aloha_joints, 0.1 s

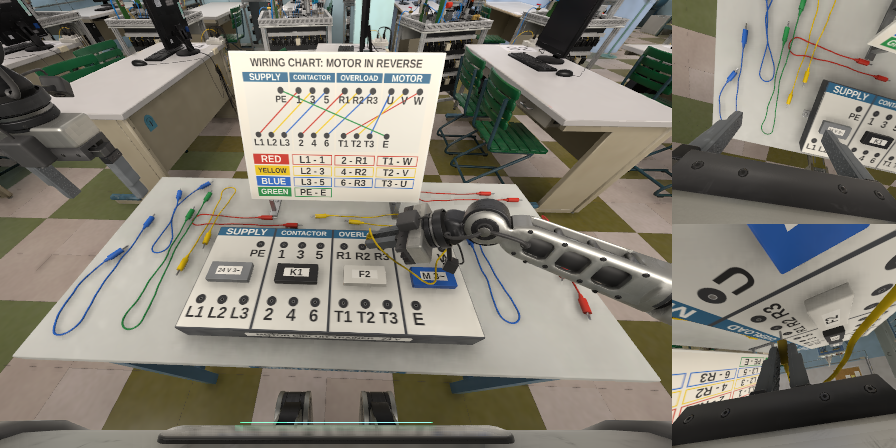R joints 38 57 -60 118 -101 38 -25, 403 -81 100, 27 75 -61, -94 34 0, 12. L joints 108 75 -99 100 -84 97 -155, 410 400 236, 0 0 -100, 0 -100 0, 110. Torso joints 426. Base. Head 0 50. Camera 117 0 494, 64 0 -77, 0 -100 0
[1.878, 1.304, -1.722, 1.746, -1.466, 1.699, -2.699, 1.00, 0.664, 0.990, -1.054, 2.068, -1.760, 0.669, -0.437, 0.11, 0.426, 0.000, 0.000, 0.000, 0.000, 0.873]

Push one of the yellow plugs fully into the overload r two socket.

[1.877, 1.304, -1.722, 1.746, -1.466, 1.699, -2.699, 1.00, 0.672, 0.951, -1.062, 2.035, -1.780, 0.676, -0.433, 0.00, 0.426, 0.000, 0.000, 0.000, -0.003, 0.872]
